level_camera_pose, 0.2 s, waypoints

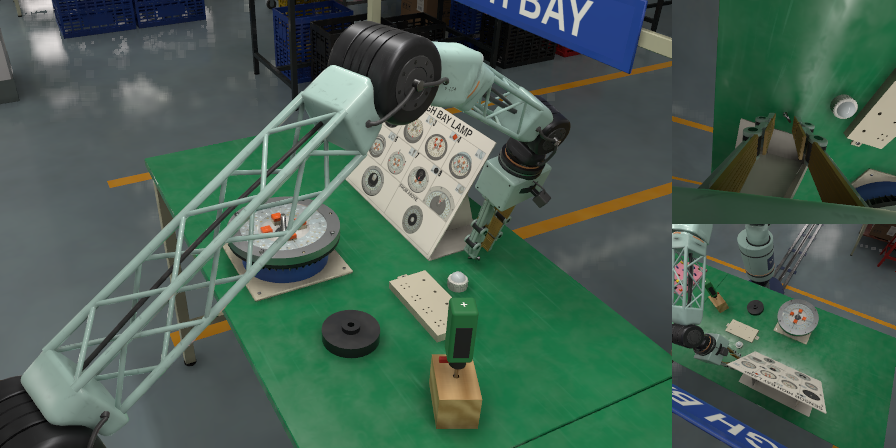R 318 867 1259, -18 96 23, -79 0 -61, 36. Camera 913, 0 54 84, 100 1 0
R579717565482596523421500439036

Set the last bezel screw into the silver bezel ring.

R579719565482596523422500438036
